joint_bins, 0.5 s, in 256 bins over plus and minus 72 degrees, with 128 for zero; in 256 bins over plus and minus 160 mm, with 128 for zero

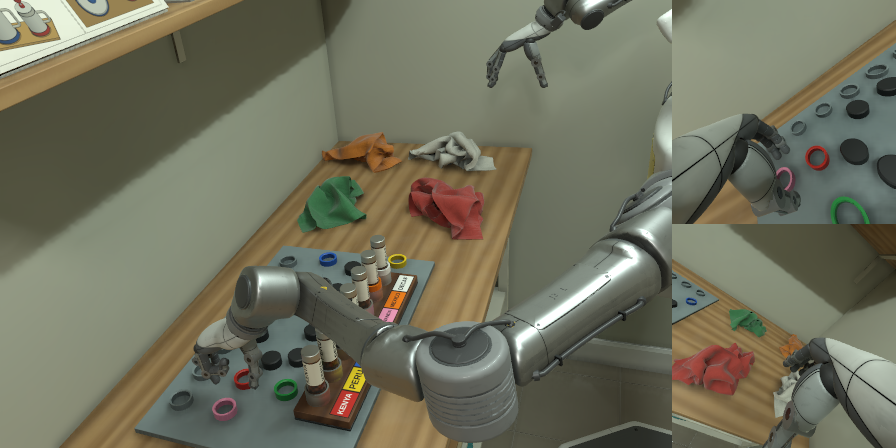R joints 22 138 -15 137 103 -37 48, 471 -398 1102, 0 0 -100, 100 0 0, 104, tips 9 -10 133, 25 112 135, 7 113 135, -11 113 131. L joints 47 79 -52 98 61 -54 46, 692 506 871, 0 -1 -100, -99 -14 1, 55, tips 13 -15 134, 26 -86 136, 7 -86 136, -11 -44 71. Torso joints 622. Base. Camera 64 1085 1602, 48 -73 -49, -86 -49 -12

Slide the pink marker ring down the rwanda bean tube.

128 128 128 128 128 128 128 255 128 128 128 128 128 128 128 128 128 128 128 128 127 126 127 118 131 133 119 135 128 128 128 128 128 128 128 128 128 128 128 128 128 128 128 128
